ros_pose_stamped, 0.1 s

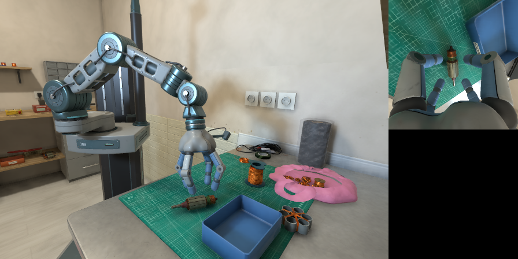R 417 467 73, 24 10 -97, 85 -50 16, 70, tips 0 -45 158, 44 0 158, 0 44 158, -45 0 158. Camera 920 448 356, -97 0 -23, -1 100 2
pose: {position: {x: 0.4174, y: 0.4671, z: 0.0733}, orientation: {x: 0.858, y: 0.497, z: 0.130, w: 0.017}}
gripper: {position: 0.0699}
thumb: {thumb_x: 0.0000, thumb_y: -0.0449, thumb_z: 0.1579}
index: {index_x: 0.0439, index_y: 0.0000, index_z: 0.1575}
middle: {middle_x: 0.0000, middle_y: 0.0440, middle_z: 0.1575}
ring: {ring_x: -0.0446, ring_y: 0.0000, ring_z: 0.1576}

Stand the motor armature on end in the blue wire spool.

pose: {position: {x: 0.4211, y: 0.4736, z: 0.0451}, orientation: {x: 0.849, y: 0.512, z: 0.130, w: 0.015}}
thumb: {thumb_x: 0.0000, thumb_y: -0.0443, thumb_z: 0.1573}
index: {index_x: 0.0443, index_y: 0.0000, index_z: 0.1576}
middle: {middle_x: 0.0000, middle_y: 0.0443, middle_z: 0.1576}
ring: {ring_x: -0.0443, ring_y: 0.0000, ring_z: 0.1576}
